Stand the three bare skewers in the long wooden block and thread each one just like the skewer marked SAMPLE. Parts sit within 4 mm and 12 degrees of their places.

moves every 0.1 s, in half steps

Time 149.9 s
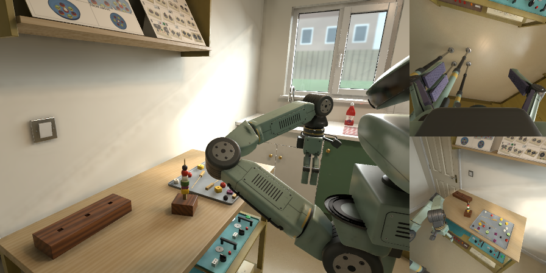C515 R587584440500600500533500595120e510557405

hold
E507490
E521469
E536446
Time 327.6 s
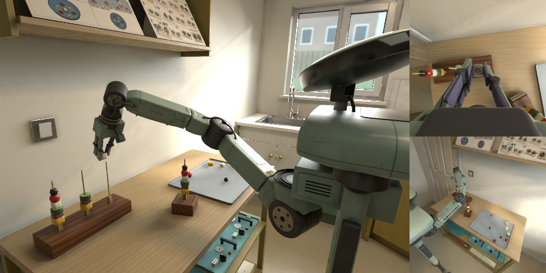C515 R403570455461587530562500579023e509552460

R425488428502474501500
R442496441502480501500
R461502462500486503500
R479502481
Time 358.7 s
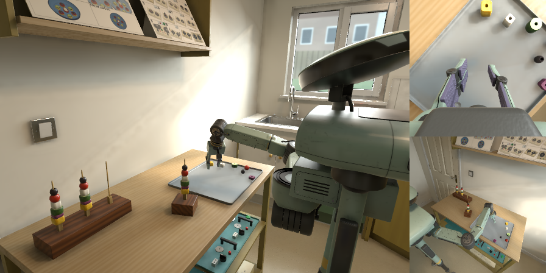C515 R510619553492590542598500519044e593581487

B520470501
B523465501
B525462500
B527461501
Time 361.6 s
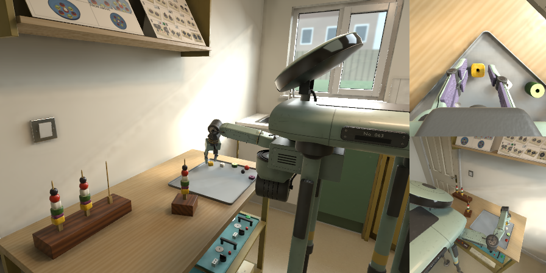C515 R508630597492591541598500519044e592586530

R500532500
R500518500
hold
hold
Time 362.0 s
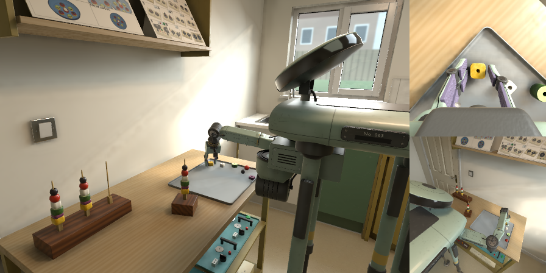C515 R507633597492591542598500519044e592588530

R500500500500500500484
hold
hold
hold
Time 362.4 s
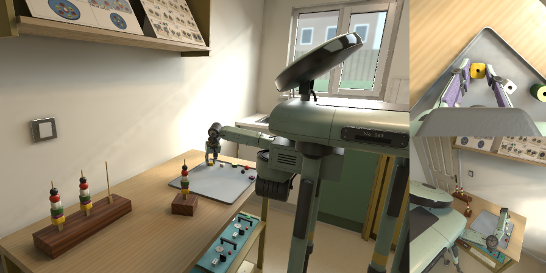C515 R507633597492591542598500519032e592588530

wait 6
R501502502
hold
hold
hold
R500478500
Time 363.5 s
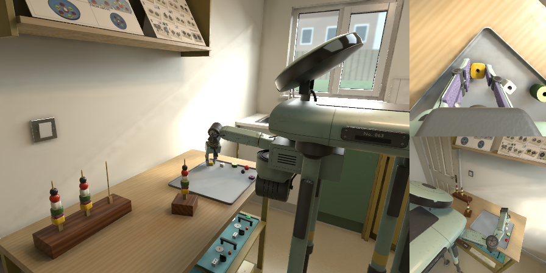C515 R508633597492591542598500519030e592588530

R499452498500498500500
R487428485500494500500
R472418468500490500500
R456434445500488500500e486470500
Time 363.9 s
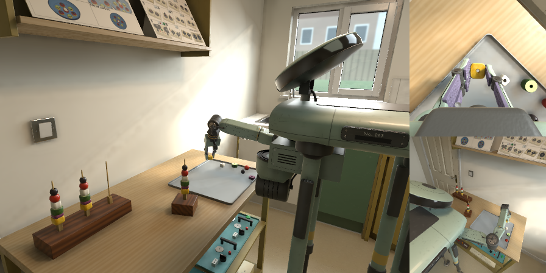C515 R505620594490591541597500523030e591581529

R441454427500486500500e476478505
R435466419499484498500e476482505
R437470417499484498500
R435470419500486500500
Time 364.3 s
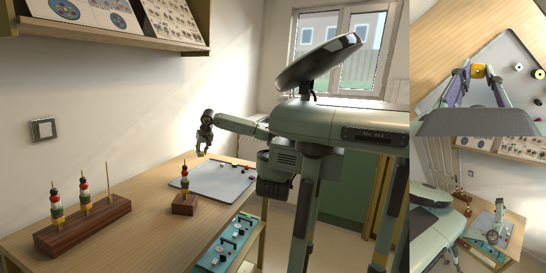C515 R492611577486591540594499534030e586576530

R435470419498486501500
R434470417498484501500
R435472416500484500500
R437472417500486500500
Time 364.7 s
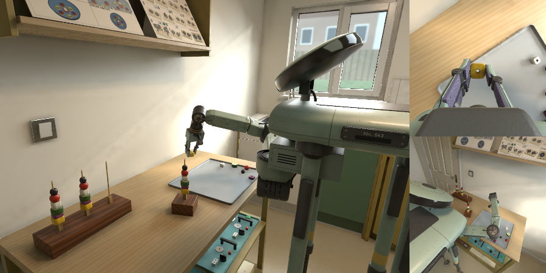C515 R478605559482590538590500544030e577571531

R434470417500486500500
R436470420498486501500e440482501
R434470417497484500500e436482499
R435470419500484500500e433480496
